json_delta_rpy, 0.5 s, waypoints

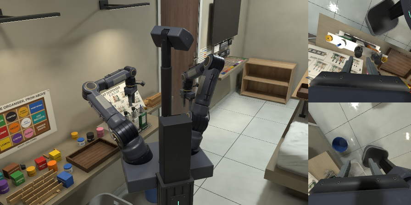R 401 -280 198, -1 0 -100, -94 -34 1, 55. L 487 90 244, 0 -1 -100, -84 55 0, 39. Base. Camera -1138 338 982, 88 -22 -41, -25 -97 -2

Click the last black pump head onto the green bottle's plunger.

{"right": {"position": {"x": -0.1, "y": 0.7, "z": 0.0}, "rotation": {"roll": -0.1, "pitch": 0.0, "yaw": 0.0}}, "left": {"position": {"x": -35.1, "y": 118.6, "z": 10.8}, "rotation": {"roll": -2.1, "pitch": 1.9, "yaw": 36.8}, "grip": 0.31}, "base": {"forward": 0.0, "left": 0.1, "turn_left": 0.0}}
